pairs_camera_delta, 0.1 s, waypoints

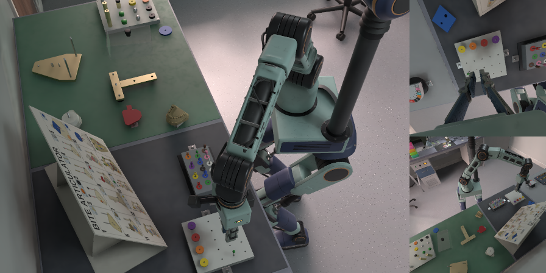R 60 238 1120, 1 59 81, -31 -76 57, 14. Base. Camera 1138, -1 -59 -80

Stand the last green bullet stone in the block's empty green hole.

position x=+9 y=+29 z=-11 rotation rx=-0.3 ry=+0.1 rz=+0.0 | base forward=+0 left=+0 turn_left=+0.0
